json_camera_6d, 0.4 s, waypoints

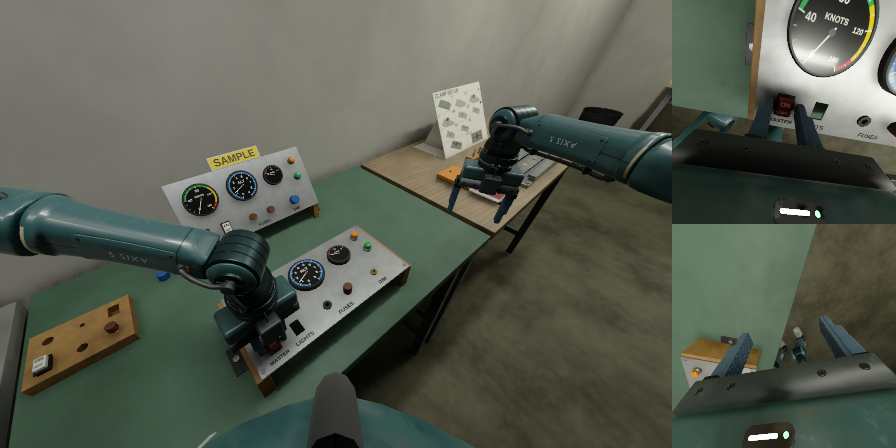R 333 -28 599, 0 77 63, 92 25 -30, 94. L -114 205 435, 1 77 64, 78 -41 48, 31. Base. Head 0 40. Camera 529, 0 -77 -64
{"right": {"position": [0.333, -0.028, 0.599], "rotation": [0.387, -0.584, 0.713, 0.922, 0.246, -0.299], "gripper": 0.094}, "left": {"position": [-0.114, 0.205, 0.435], "rotation": [-0.629, -0.495, 0.599, 0.777, -0.412, 0.476], "gripper": 0.031}, "base": [0.000, 0.000, 0.000], "head": [-0.002, 0.698]}

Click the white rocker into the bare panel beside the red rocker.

{"right": {"position": [0.334, -0.028, 0.599], "rotation": [0.385, -0.581, 0.717, 0.923, 0.246, -0.295], "gripper": 0.094}, "left": {"position": [-0.116, 0.197, 0.428], "rotation": [-0.637, -0.489, 0.596, 0.771, -0.416, 0.482], "gripper": 0.031}, "base": [0.000, 0.000, 0.000], "head": [-0.003, 0.697]}
